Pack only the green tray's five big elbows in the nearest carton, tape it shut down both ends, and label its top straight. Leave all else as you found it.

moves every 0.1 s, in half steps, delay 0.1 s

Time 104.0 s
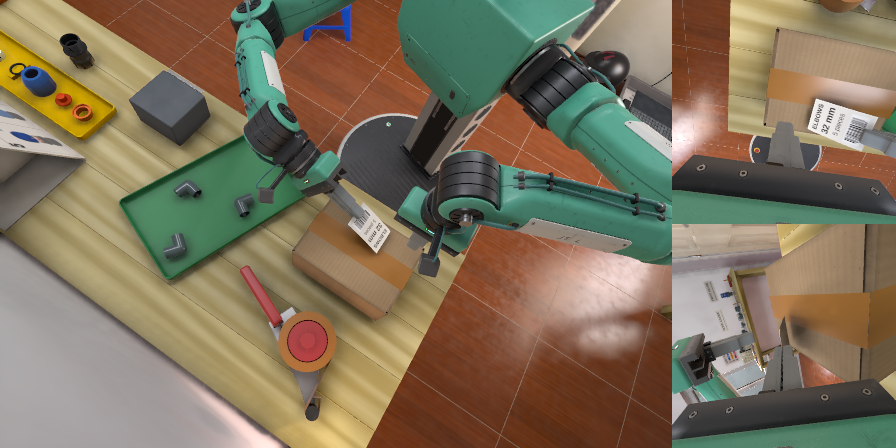C568 R529654315574545451462589525000e474656431 L552651303500600500417500555000e644597290

R504530500 L470542533500500500500
R504516500 L482536522
L491532511
L497528505
R501498503 L500524504
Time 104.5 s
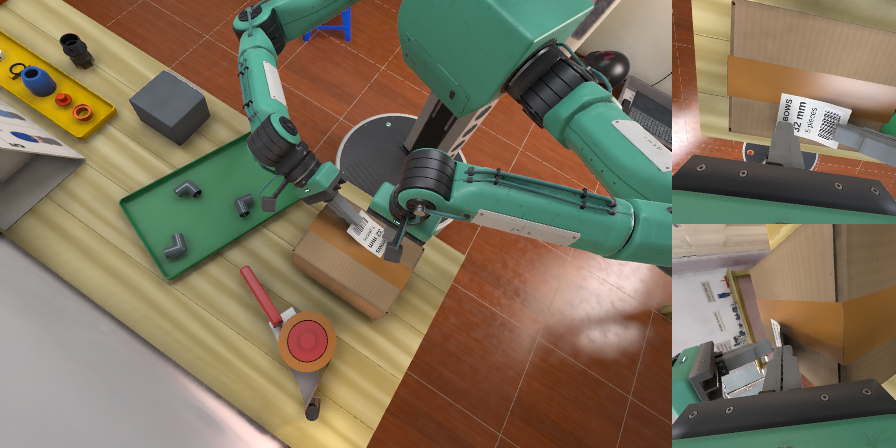C568 R529661315574545451462589525000e475660431 L545662310500600500416500555000e635597289

Re499496502 L499514502
hold
L501506503
hold
R501498503500500500513
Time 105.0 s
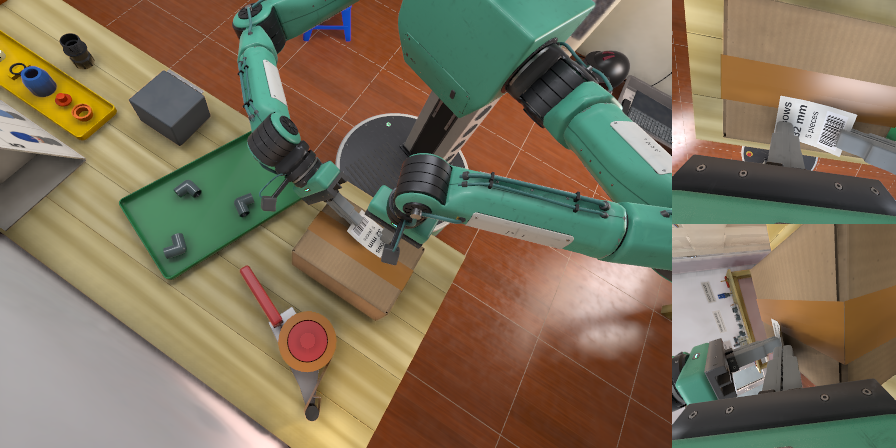C568 R530661315574545451462589525000e475659431 L545665310500600500416500555000e634598289

hold
hold
hold
R497498505
R483496513
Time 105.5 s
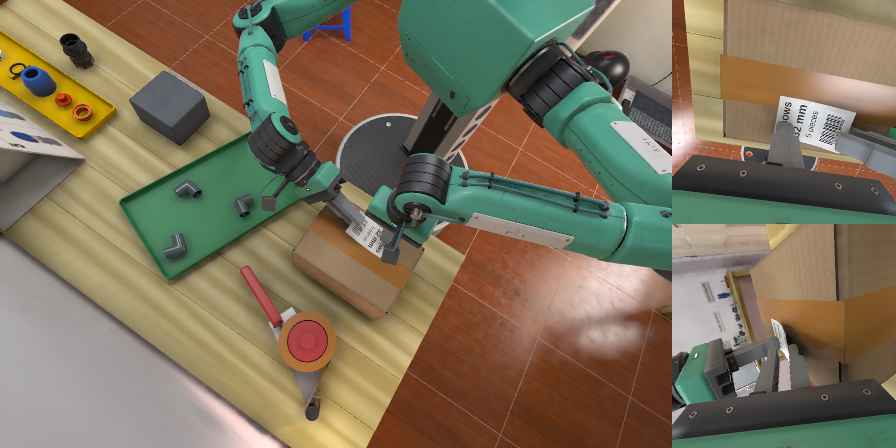C568 R530661315574546451462589525013e475659431 L545665310500600500416500555000e634598289

R469496523
R459496529
R456498529
R467510522
R483520513 L498506503
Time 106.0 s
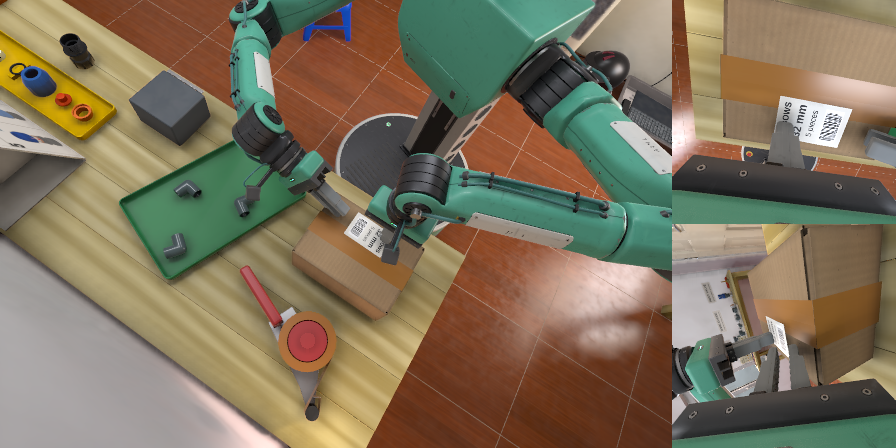C568 R521660320574546451462589525013e472660437 L545665310500600500416500555000e634598289

R494516506 L485506512
L473506521
L462506528e453488508
L455508531
L456506529
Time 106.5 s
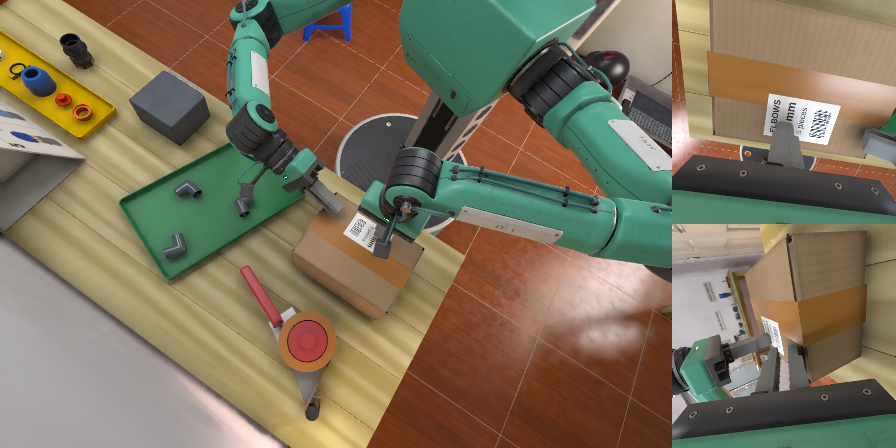C568 R519662322575544450463590524011e472662439 L541665313501600500416501555000e629596290

L458506526
L466506509
L471506494
L479506480
L494506472
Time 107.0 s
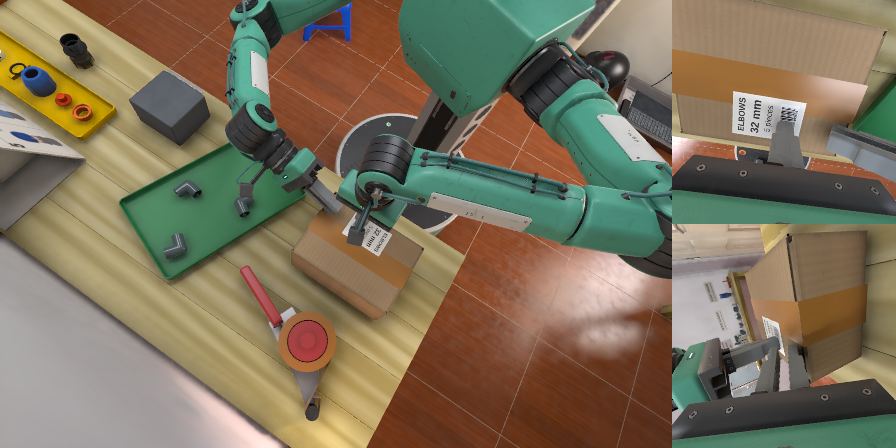C568 R519662322575544450463590524012e472662439 L532665317501600501417500555000e619595291

L515506469e522504495
L532506468
R498512503502500504500 L542506467
L544506471
L542506474
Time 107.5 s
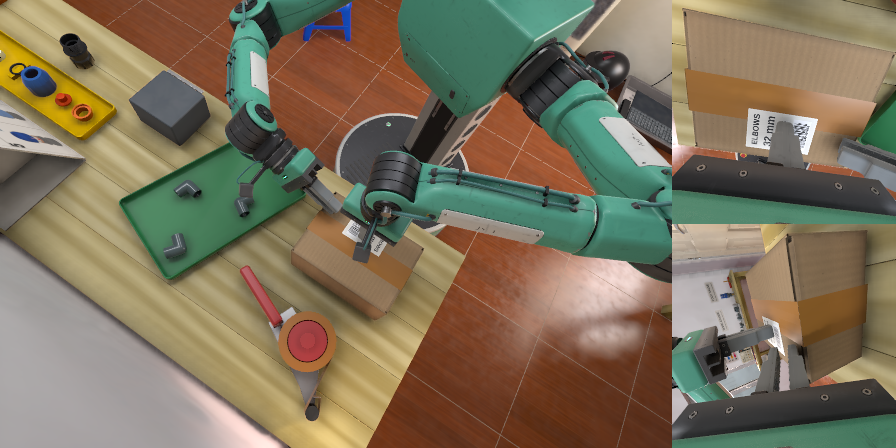C568 R519662322575544450463590524011e472662439 L535665310499600501416499555000e625597290

L538506477
L527506484
hold
hold
hold
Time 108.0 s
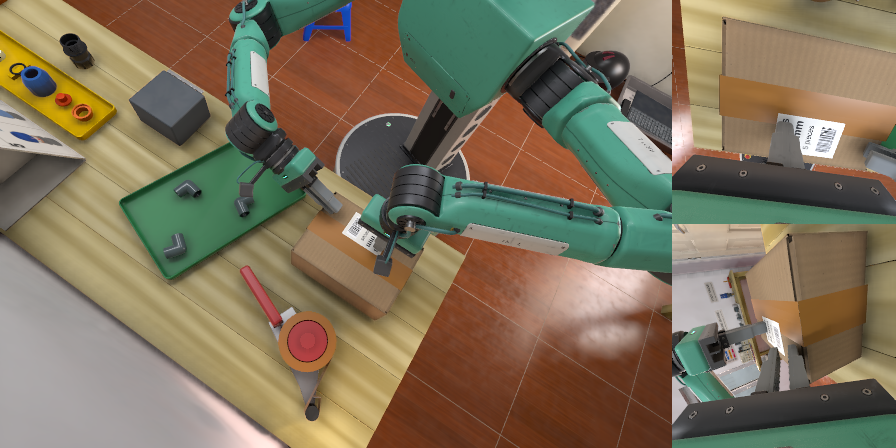C568 R519662322575544450463590524011e472662439 L541665306499600501416499555000e632599288

R498490503e496482500 L504488498
R496466507503500502535e493470496 L507468497499500497520
R482440522e486460508 L521446492
R469424539499500502540 L543438487500500500540
R455424554499500502540 L565444479500500500533e564500502
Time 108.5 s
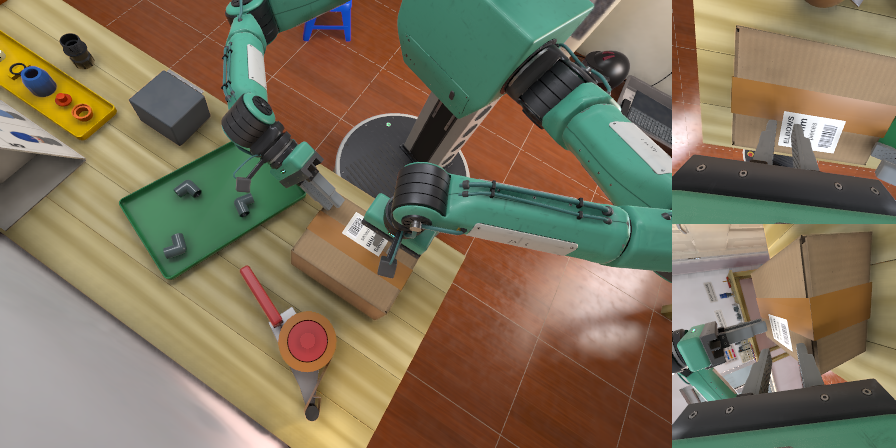C568 R517656323574545450463589525043e470657440 L543659304501600501416500555020e635597289

R449430560500498500540 L578456469500500500540e576510502
R445434562501498498528 L585462466498500499534e580520505
R447438559500500500500 L585462466498500499536e577526505
R458450549 L585460466
R472464534 L584458467
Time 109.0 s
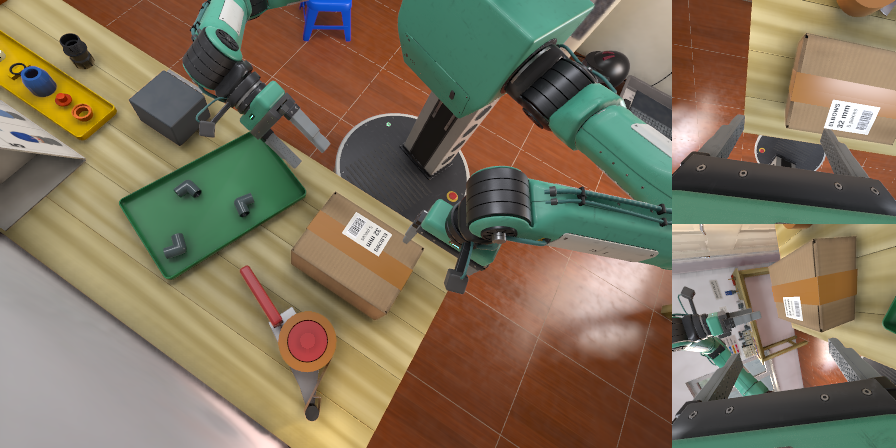C568 R504637338574545450462589525110e464648451 L563647296500600500416500555108e656601290

R487484518 L581462468
R496494507 L576464469501500498500
L560472476
L540480485
L520488494
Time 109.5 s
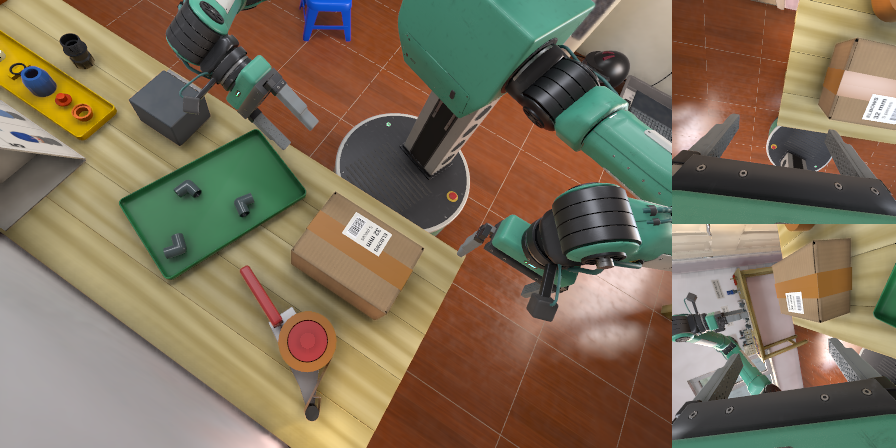C568 R500632342574545450462589525110e463646454 L584638287500600501417499555110e672611293

hold
hold
hold
hold
hold
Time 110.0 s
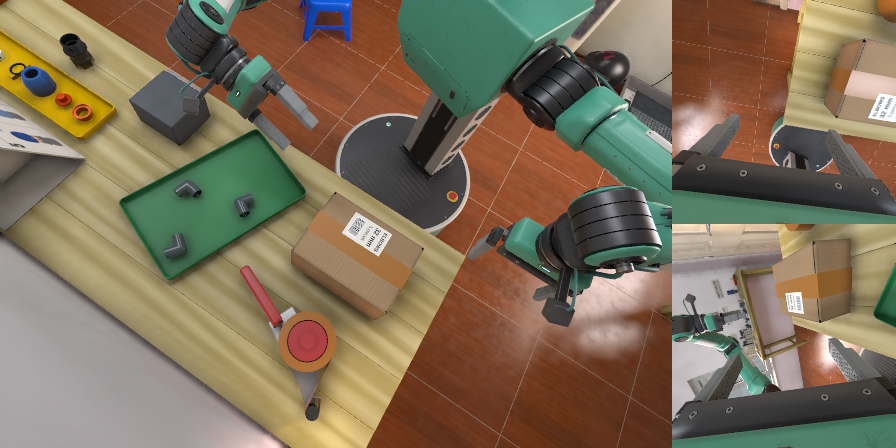C568 R500633342574545450462589525110e463646454 L586637286500600500417500555110e674612293

hold
hold
hold
hold
hold
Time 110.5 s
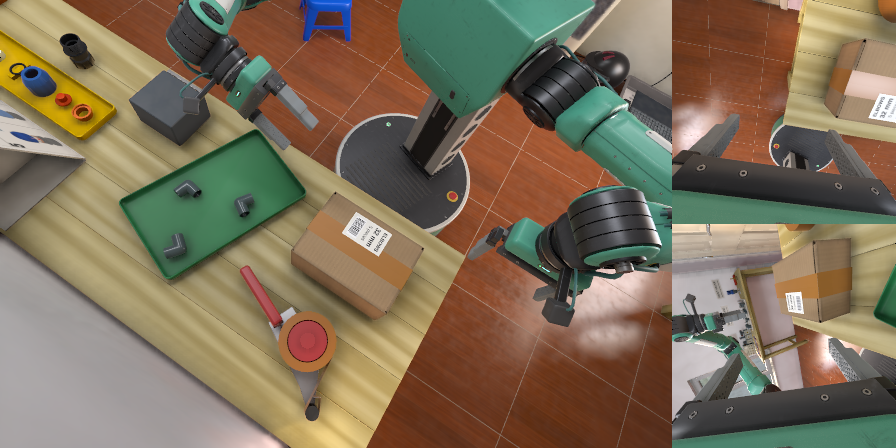C568 R500633342574545450462589525110e463646454 L586637286500600500416500555110e674612293

done
